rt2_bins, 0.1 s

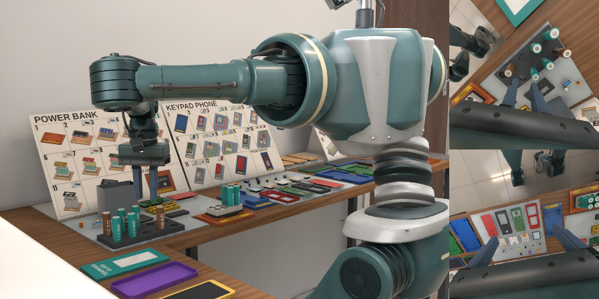R 347 -140 217, 0 0 -100, 0 100 0, 110. L 389 332 91, 0 -1 -100, 81 59 0, 25. Base. Camera -625 949 402, 75 -64 -17, -65 -76 -2

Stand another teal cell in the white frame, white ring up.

0 128 128 128 128 128 128 0 130 134 127 129 129 127 198 128 128 128
